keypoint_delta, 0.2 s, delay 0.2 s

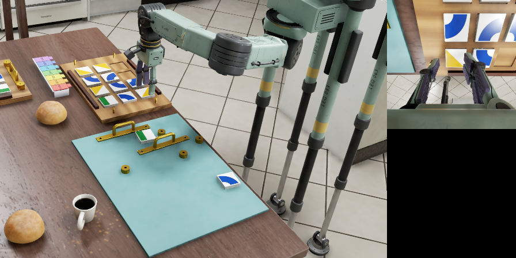R -49 925 1495, 0 100 0, -52 0 85, 53. Base. Camera 986, 7 59 81, 99 -11 0

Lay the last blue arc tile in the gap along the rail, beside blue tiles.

R548490425503499494498499508 B500500500
